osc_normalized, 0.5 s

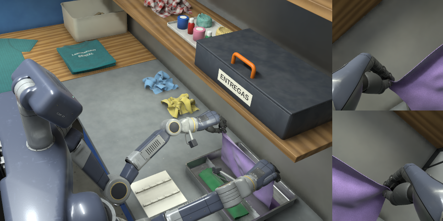R 736 -127 196, 70 14 -70, 69 14 71, 0, tips 14 43 123, 22 52 126, 2 47 126, -12 47 122, -28 48 109. L 721 135 196, 71 -6 -70, -70 6 -71, 0, tips 13 -44 124, 22 -47 125, 5 -50 127, -13 -46 122, -28 -49 109. Base. Camera 6 -708 1126, 37 70 -62, 90 -44 4

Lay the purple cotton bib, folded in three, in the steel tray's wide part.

[-0.017, 0.002, -0.027, 0.000, 0.000, 0.000, 1.00, 0.000, 0.000, 0.000, 0.000, 0.000, 0.000, 0.000, 0.000, 0.000, 0.000, 0.000, 0.000, 0.000, 0.000, 0.000, -0.018, 0.000, -0.029, 0.000, 0.000, 0.000, 1.00, 0.000, 0.000, 0.000, 0.000, 0.000, 0.000, 0.000, 0.000, 0.000, 0.000, 0.000, 0.000, 0.000, 0.000, 0.000, 0.000, 0.000, 0.000]
